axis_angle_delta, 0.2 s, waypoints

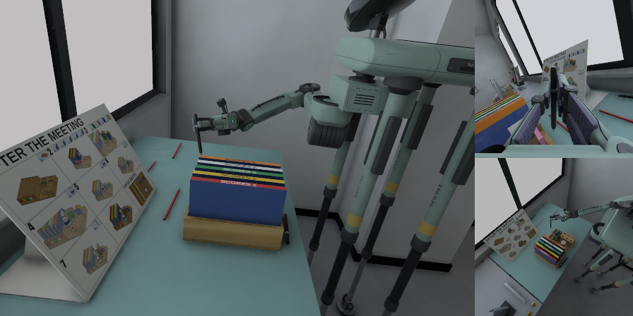R 649 59 982, 56 82 11, 79 -49 -37, 9. Base. Camera 491 919 1269, 2 -91 -41, -99 -7 10

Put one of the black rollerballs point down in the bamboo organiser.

position: -0.2 0.0 0.0; rotation: 0.27 -0.36 0.89 1.1; gripper: 0.7
base: 0.0 0.0 0.0
